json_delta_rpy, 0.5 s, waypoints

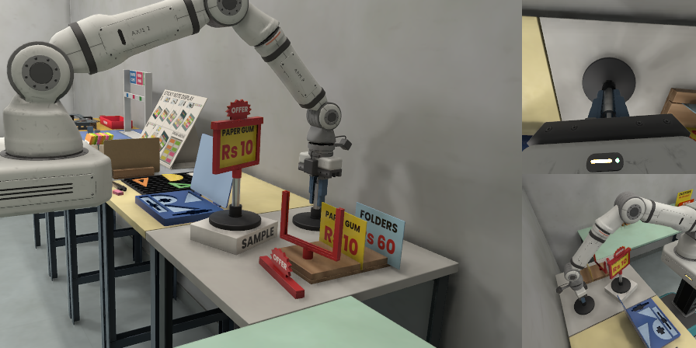R 700 -98 65, -1 0 -100, 14 -99 0, 17. Base. Camera -110 -1063 423, 53 82 -23, 84 -54 4

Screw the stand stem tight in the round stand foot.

{"arm": {"position": {"x": 0.2, "y": 0.0, "z": 0.6}, "rotation": {"roll": 0.0, "pitch": 0.0, "yaw": -3.9}, "grip": 0.25}, "base": {"forward": -0.2, "left": 0.0, "turn_left": 0.0}}
